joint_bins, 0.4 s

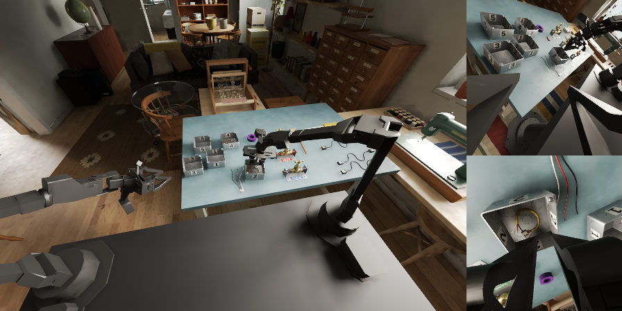R joints 38 9 117 -6 35 52, 396 -221 98, 30 16 -94, 13 97 21, 19. L joints 43 -19 142 96 17 93, 293 169 215, 39 -77 -50, -76 -58 29, 66. Camera -128 -16 727, 67 -13 -73, -19 -98 0

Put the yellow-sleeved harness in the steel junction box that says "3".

126 123 135 134 121 123 73 128 128 128 128 128 128 255
